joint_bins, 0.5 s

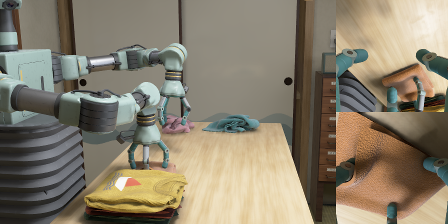R joints 80 8 -89 94 -133 106 133, 455 51 849, 0 4 -100, -16 99 4, 101, tips 0 -58 147, 51 30 147, -50 29 147. L joints 94 50 -88 99 -116 112 17, 491 260 960, -7 -12 -99, 99 8 -8, 79, tips 0 48 147, 41 -24 146, -41 -24 146. Torso joints 332. Base. Camera 767 -1168 1290, -19 96 -20, 98 19 -3

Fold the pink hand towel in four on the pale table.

136 136 131 138 133 134 127 181 128 128 128 128 127 127 128 128 128 128 128 128 128 128 128 128 144 128 128 128 128 128 128 128 128 128 128 128 128 128
